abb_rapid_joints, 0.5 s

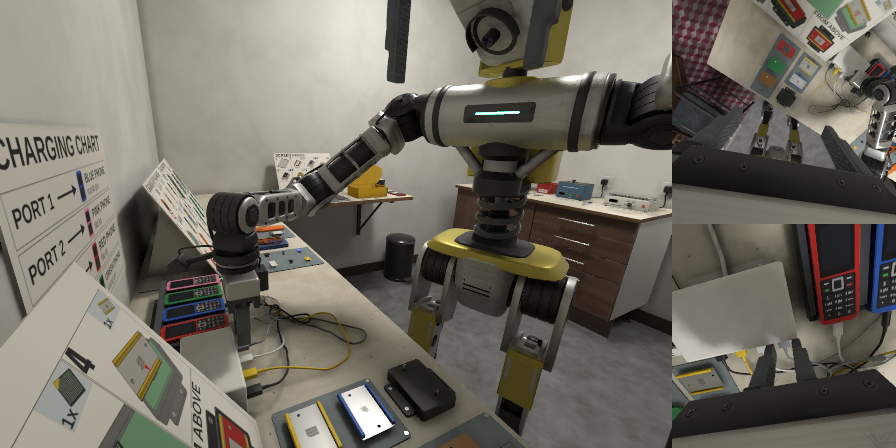R joints 45 26 -41 73 45 -97 48, 518 -229 58, 0 0 -100, -37 -93 0, 23. L joints 128 16 -104 75 -54 98 -123, 449 57 447, 0 0 -100, 0 -100 0, 110. Torso joints 476. Base. Camera 736 181 380, -71 -65 -28, -68 73 2
T_ROB_R: MoveAbsJ [44.9,26.2,-41.4,72.7,44.9,-96.8,47.8], vmax, fine, tool0;
T_ROB_R: g_MoveTo 22.8;
T_ROB_L: MoveAbsJ [128.3,16.2,-103.7,75.4,-54.2,97.6,-122.8], vmax, fine, tool0;
T_ROB_L: g_MoveTo 110.0;
Set_torso [475.7];
Set_base [0.0,0.0,0.0];

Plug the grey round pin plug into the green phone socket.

T_ROB_R: MoveAbsJ [36.3,30.9,-30.5,86.0,42.5,-104.4,87.1], vmax, fine, tool0;
T_ROB_L: MoveAbsJ [128.2,16.3,-103.8,75.7,-54.2,97.4,-122.7], vmax, fine, tool0;
Set_torso [477.1];
